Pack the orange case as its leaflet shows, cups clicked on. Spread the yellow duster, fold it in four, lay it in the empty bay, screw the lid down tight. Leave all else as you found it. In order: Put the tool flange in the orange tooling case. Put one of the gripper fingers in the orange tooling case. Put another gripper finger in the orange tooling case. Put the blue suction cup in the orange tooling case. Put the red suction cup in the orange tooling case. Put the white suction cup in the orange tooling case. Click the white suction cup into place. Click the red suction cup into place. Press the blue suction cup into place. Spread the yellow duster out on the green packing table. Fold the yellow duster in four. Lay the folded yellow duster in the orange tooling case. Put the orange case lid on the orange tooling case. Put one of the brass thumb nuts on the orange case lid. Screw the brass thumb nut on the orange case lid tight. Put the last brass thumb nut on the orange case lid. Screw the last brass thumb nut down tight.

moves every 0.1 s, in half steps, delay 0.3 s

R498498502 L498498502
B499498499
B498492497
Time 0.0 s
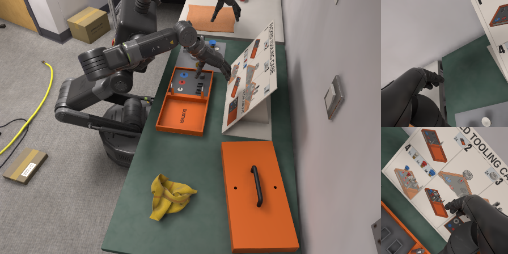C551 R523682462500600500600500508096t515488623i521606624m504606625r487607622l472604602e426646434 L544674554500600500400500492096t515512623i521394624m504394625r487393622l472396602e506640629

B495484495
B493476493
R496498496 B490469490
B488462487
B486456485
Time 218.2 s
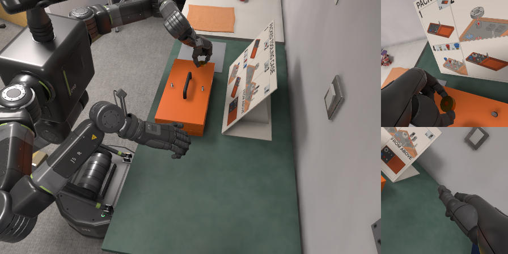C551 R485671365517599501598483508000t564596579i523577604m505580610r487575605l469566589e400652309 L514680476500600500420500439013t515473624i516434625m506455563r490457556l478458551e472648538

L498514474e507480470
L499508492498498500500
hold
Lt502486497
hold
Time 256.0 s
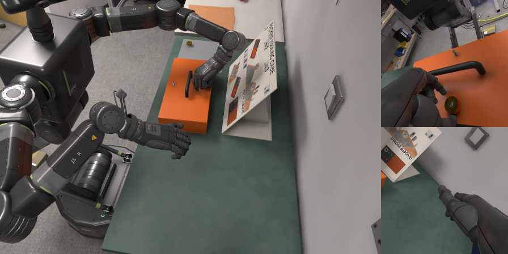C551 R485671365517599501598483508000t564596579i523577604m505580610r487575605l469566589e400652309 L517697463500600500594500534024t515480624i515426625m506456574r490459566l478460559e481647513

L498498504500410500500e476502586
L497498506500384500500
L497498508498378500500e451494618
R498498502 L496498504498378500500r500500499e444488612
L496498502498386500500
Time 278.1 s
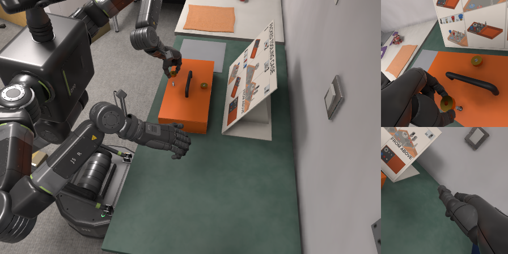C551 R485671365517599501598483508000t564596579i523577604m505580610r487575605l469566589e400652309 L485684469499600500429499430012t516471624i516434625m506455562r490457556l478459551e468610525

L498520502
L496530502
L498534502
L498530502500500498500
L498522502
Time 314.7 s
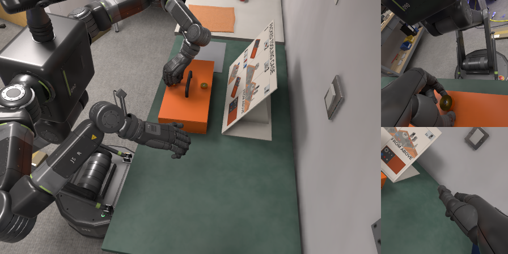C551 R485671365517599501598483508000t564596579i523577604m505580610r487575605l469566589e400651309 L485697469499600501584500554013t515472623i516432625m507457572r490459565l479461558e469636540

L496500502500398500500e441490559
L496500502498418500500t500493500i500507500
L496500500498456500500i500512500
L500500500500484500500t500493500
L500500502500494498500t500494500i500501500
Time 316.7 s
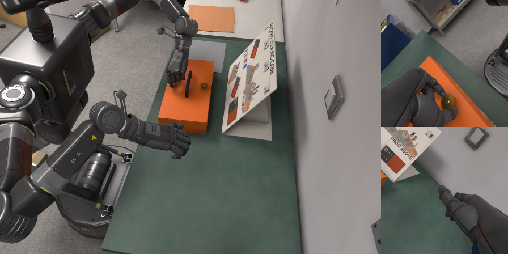C551 R485671365517599501598483508000t564596579i523577604m505580610r487575605l469566589e400652309 L486697469500600499543500590009t523469624i515434625m507456564r491459557l479459552e459636554

hold
Lt491471487i507535484r500499499
hold
L496502504500512500500t490471487
L498502504500520500500
L498502504502526500500
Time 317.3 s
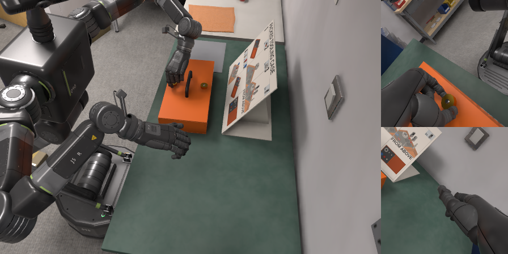C551 R485671365517599501598483508000t564596579i523577604m505580610r487575605l469566589e400652309 L486697469500600500550500586009t523469624i515434625m507455563r490458556l478458551e461636552

L498502502502526500500t489471487i507536483r500499500
hold
Lt488471487
L498502504502506500500
Lt487471487
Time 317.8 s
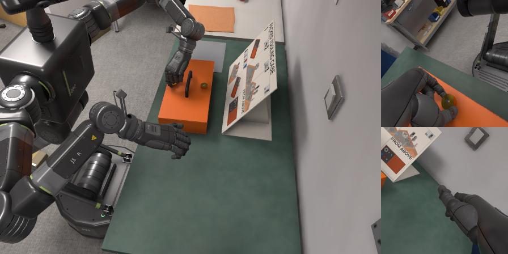C551 R485671365517599501598483508000t564596579i523577604m505580610r487575605l469566589e400652309 L486697468500600499563500578009t523469624i515434625m507455563r490457556l478458551e463637549

hold
L498502504500508500500
L498502504500516500500t487471487e509494487
L496502504502524500500
L496502504502528500500t486471486
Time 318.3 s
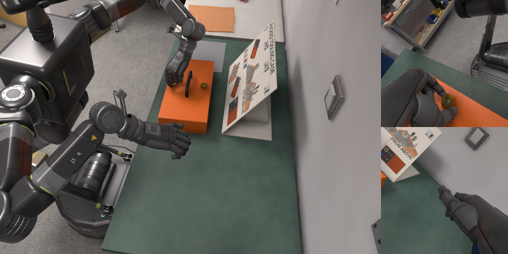C551 R485671365517599501598483508000t564596579i523577604m505580610r487575605l469566589e400652309 L486697468500600500564500577010t521469624i515434625m507455563r490457556l478458551e463637549

L498502504500522500500
L498502504500514500500
Li507537482
hold
hold
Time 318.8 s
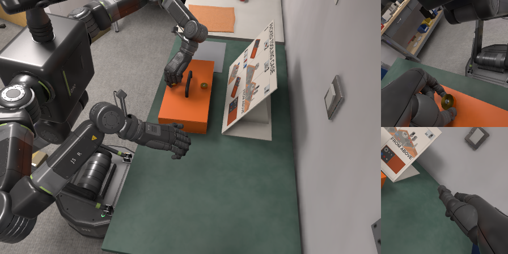C551 R485671365517599501598483508000t564596579i523577604m505580610r487575605l469566589e400652309 L486697468500600499574501567010t520470624i515434625m507455563r490457556l478458551e466637546

L498502504502514500500
L498502504502522500500
L498502504500528498500
L498502504500526498500
L497502510502518500500t512475490i506532485
Lt512492498i504523488
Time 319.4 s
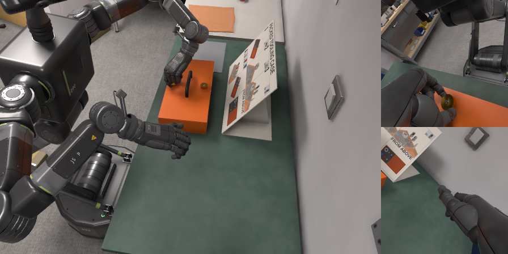C551 R485671365517599501598483508000t564596579i523577604m505580610r487575605l469566589e400652309 L486697468500600500579501562009t514469623i515434625m507455563r490457556l478458551e467637544

L505496508500504500500t510495500i503516492
Lt509494498i503518491
Lt509492498
L503498506t509491497i504519489
hold
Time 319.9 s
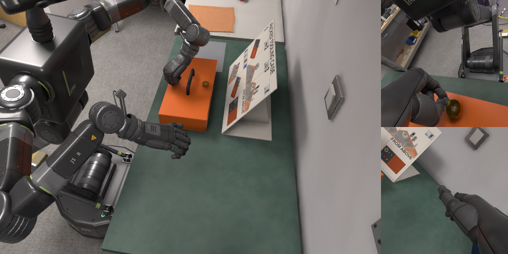C551 R485671365517599501598483508000t564596579i523577604m505580610r487575605l469566589e400652309 L485697468499600500585500553000t509445615i518452621m507455563r490457556l478458551e468637542

L500498502500500500500t509491496i504520489
Lt509491495
Lt508491494i505519490
Lt508490494
Li506518490
L503498506t507494496i506514493m500501501
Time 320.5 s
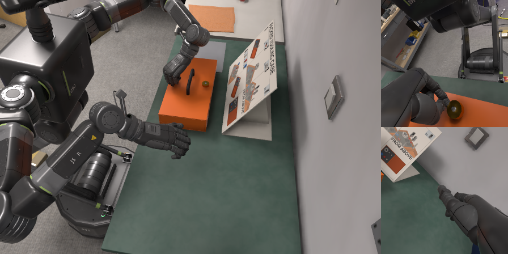C551 R485671365517599501598483508000t564596579i523577604m505580610r487575605l469566589e400652309 L485697468499600500585501553000t508446615i518454621m507455563r490457556l478458551e469637542

L505496508t503510502i502497501m500501505r500500503l501501503
L507494509t502530506i500477506m500501508r500504506
L507494509t502532505i501474506m499501509r500503508l501502507
L503494506t501525504i500475505m499500507
Lt504523504i499488500r500500504
Lt507519504i501494499l500500502
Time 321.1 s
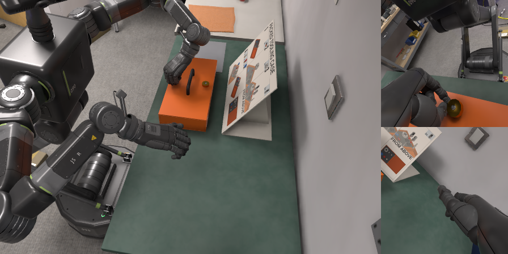C551 R485671365517599501598483508000t564596579i523577604m505580610r487575605l469566589e400652309 L485696468499600500585501553000t509461618i518436627m507456570r490460562l479460555e469637542

Lt504506503i500497498
Lt501499502i497499498
Lt500496501i497501499
Lt500497500
hold
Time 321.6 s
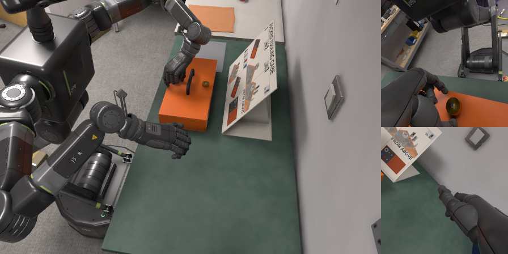C551 R485671365517599501598483508000t564596579i523577604m505580610r487575605l469566589e400652309 L486696469499600500585500553032t514486623i518423627m506456574r490460566l479461560e468637542

hold
Lt501499501
hold
L498498500
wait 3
Rt502497502i500501502
Rt512478515i500507512m500503503r500496498l500499500
Rt506447534i500517520m500509509r500486493l501494497
Rt478420542i501525516m501516512r502472479l505481489
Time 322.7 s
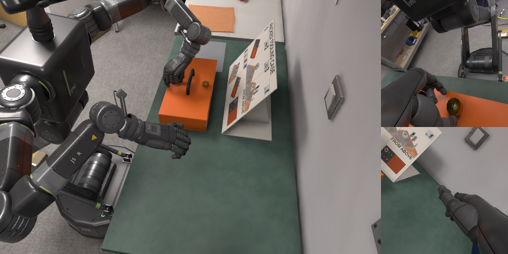C551 R485671365517599501598483508000t565595580i523577604m505580610r487575605l469566589e400652309 L486696469499600500585500553027t515482625i516424626m506456574r490460566l479461560e468637542

Rt442415528i501519507m501522511r503472470l508476477
Rt451443512r503482474l512482477
Rt468471498i500502500l507494485
Rt489489497i500501500r500499494l502499493
Rt494496498r500499495l501500496
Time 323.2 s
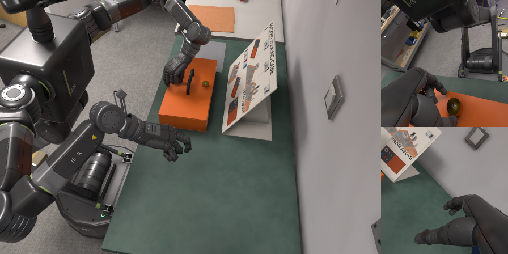C551 R485671365517599501598483508091t527498626i524605624m506605625r490543574l477541568e400652309 L486696469499600500585500553027t515482625i516424626m506456574r490460566l479461560e468637542

R498498504t497506501i500494501m500498500l500499497 Li499501500
R500500520t498512501i500488501m500492500r500499498 L500498504
R504502543500498504500t499516501i500488501m500488500 L501498508
R508506571499496506500t500513500i500488500m500488500 L505498516
R512508593499496508500t500512500i500488500m500488500 L506498521
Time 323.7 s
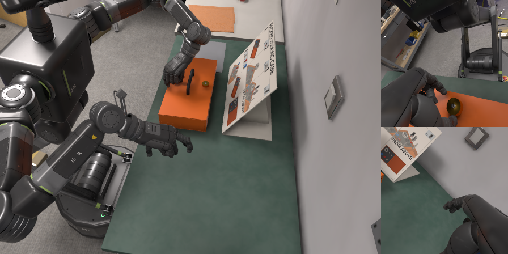C551 R485671366517599501598483508091t515495624i524599625m506603625r490540566l479539560e401652309 L486696469499600500585500553027t515482625i515424626m506456574r490460566l479461560e468637542

R512512610499496508500t500513500i500489500m500488500 L506498519
R512510610497496508500t500515500i500489500m500488500 L505498514
R511510607497496508500t500512500i500488500m500488500e599496563 L501498508
R511510607499496508500t500508500i500489500m500488500e594492571 L498498504
R511510607499496508500t500501500i500494500m500490500e588494576
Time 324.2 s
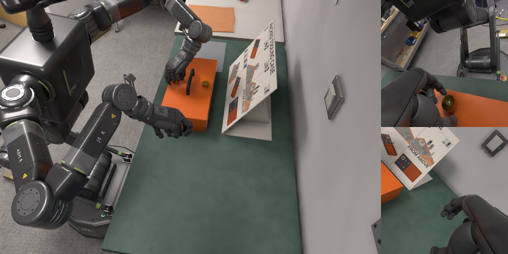C551 R488674386511599501599489511054t515514624i524582626m506585625r490540566l478539560e417653316 L487696472499600500585501553027t515482625i515424626m506456574r490460566l479461560e467637544

R511512607499496508500t500502500i500497500m500495500e581496581
R513512608499496508500i500498500m500499500
R511514603499496508500t500507499i500495499m500498499r500500498l501501499
R508526587499496506500t500501500i500499500m500499500r500499500l501500500
R508540567t500499500i500501500r500500501
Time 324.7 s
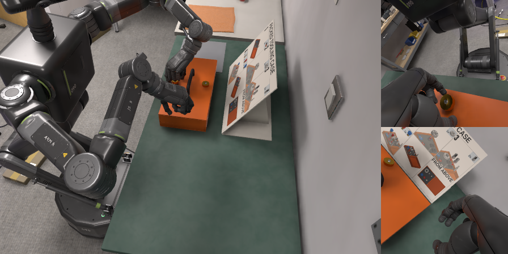C551 R491677415503600500599497515031t515524624i524570626m506571625r490540566l478539560e444652338 L488696473499600500585500553027t515482625i515424626m506456574r490460566l479461560e467637544

R506554549r500500501
R505560535
R502558522
R499552512500500500500
R497540506e498518502
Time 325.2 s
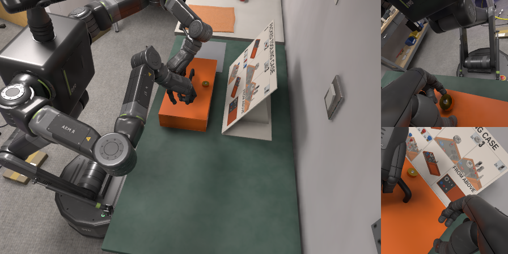C551 R493688432500600500599500517030t515525624i524569625m506570625r490540566l479539560e452657352 L488696473499600500585501553027t515482625i515424626m506456574r490460566l479461560e467637544

R498530502e498512500
R498520498e496508496
R496514498
R496516498
hold
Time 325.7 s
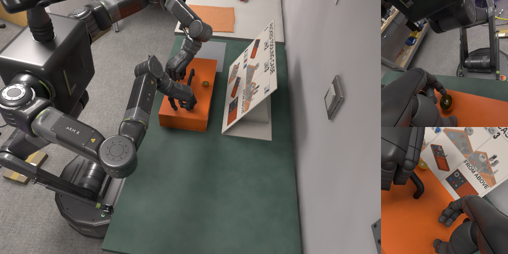C551 R493697434500600500599500517030t515524624i523569625m506570625r490540566l479539560e452661353 L487696473499600500585500553027t515482625i515424626m506456574r490460566l479461560e467637544

Rm501500500
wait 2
Rt501500501
Ri501501501
L500496498
hold
R496516498i501502500
Rm499500500
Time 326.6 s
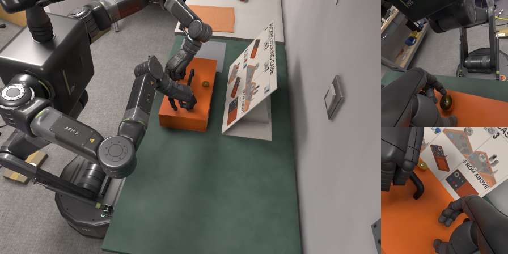C551 R494697434500600500599500517030t515524625i524568626m507569625r490540566l479539560e452662353 L488696473499600500585500553027t515482625i515424626m506456574r490460566l479461560e467637544

Ri500502500
Ri500502500
L500498498500486500500t500498500i500502500
L500500500500456500500e475498534
Rt502500500 L498500502500428500500
L496500502500418500500
Rm501500500 L498498500498416500500e445498559
L498498500500414500500
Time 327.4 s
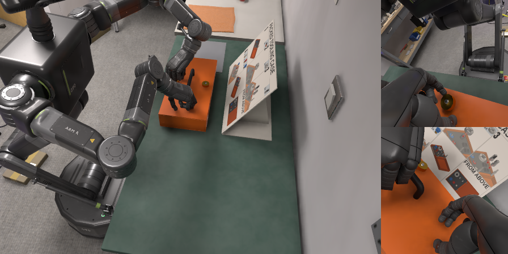C551 R494697434500600500599500517030t515524624i524570625m506569625r490540566l479539560e452662353 L488696473499600500578500563025t515481625i515425626m506456574r490460566l479461560e465637546

Ri499501501 L498496500500430500500t500495500i500507500
L498498500498460500500t500489500
Rt502500501i499500501 L500498498498484500500t500492500i500508500
L500500498500494500500t500495499i500502499
Rm499500500 Lt500497499i500508498
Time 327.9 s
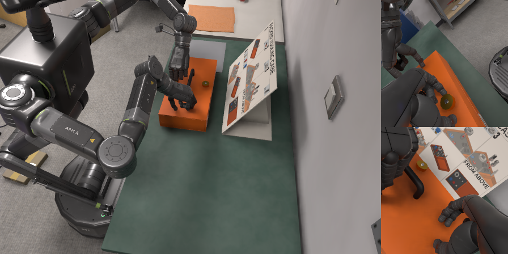C551 R493697434500600500599500517030t515524624i524570625m507569625r490540566l479539560e452662353 L487696473499600500519500598023t515479625i515427626m506456574r490460566l479461560e453637560

L500498500502498500500t501486496i502517495m500500498r500499498l500500498
Rt503500500 L500498500500496500500t503477492i504527491m500500497r500500497
Ri500501499 L500498500500496500500t504469487i506534486m500500497r500500497l501500497
L498498500500502500500t504468486i506535485m500500497r500500497
L498498500500516500500i506535484m500500497r500500497l501499498e511494489
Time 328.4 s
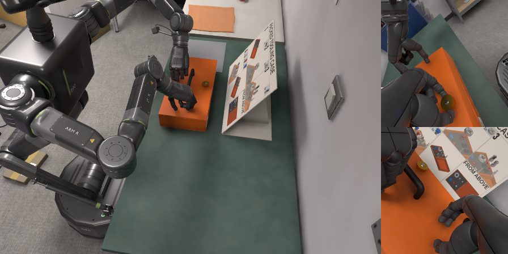C551 R493697434500600500599500517030t514524625i523569626m506569625r490540566l479539560e452662353 L487696473499600499511501599012t515471624i515431626m506456574r490460565l479461559e452637561

Ri501500500 L498498500500528500500m500500497r500500497l500500498
L498500500502536500500m500500497r500500497l500500498
Rt501503500m500499500 L496500500502536500500
Rt500507499i499498500m500497500r500501498l500501498 L494500499502536500500m500500497r500499497l500499498
Rt500509498i499497499m500496499r500500497l500500497 L494500499500536500500
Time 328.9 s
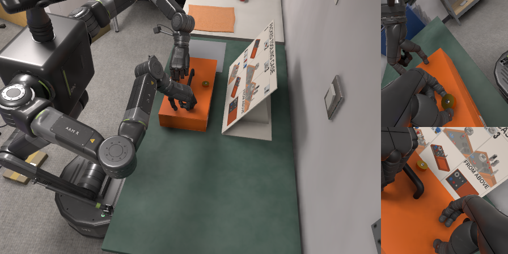C551 R494697434500600500599500517030t515524624i524570625m506569625r490540566l479539560e452662353 L488697473500600499521501598009t515468623i515433625m506456568r490460560l479460555e454637559

Rr500500497l501500497 L494500501500538502500m500500497l500499498
Rt501507499i500498500m500499500r500500497l501500497 L492500501502532502500
Rt501505500r500500497 L492500501502520502500t499471487m500499498r499499499l500499499
Rt500504500i500501501m500501501r500500497l500500498 L490500503
Rt500502500m500502500r500501498l500501499 Lt496471487r500498499l500499499
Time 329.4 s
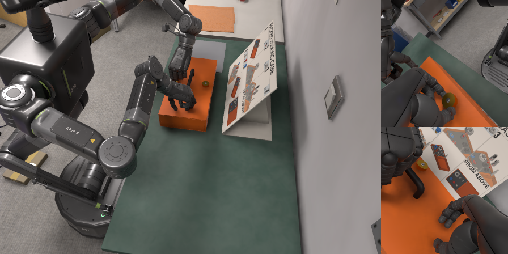C551 R493697434499600500599501517025t515526623i523567624m506565624r490540563l479539557e452662353 L489697473500600499548501588008t520467623i515433625m506456564r490459557l479459552e459638554

Rt500501500
Rm500502500r500501501l500500501
Rt500500501r500500502l500500502 L490500503502512502500
Rm500501501r500500503 L490500503502522502500t495471487i507535484e511494487
Rl500500502 L490500503502530502500
